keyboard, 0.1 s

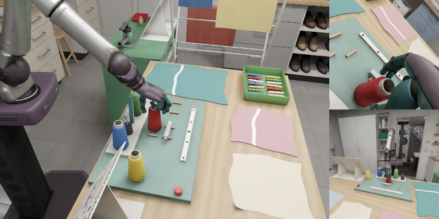R -34 641 803, 0 100 0, 100 0 6, 57, tips 15 11 125, 24 83 125, 6 83 126, -10 40 66, -21 39 59. Base. Camera 1637, 1 62 78, 100 -1 0

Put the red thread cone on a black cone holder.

> x2 thumb 0 2 0 index 0 -3 0 middle 0 -3 0
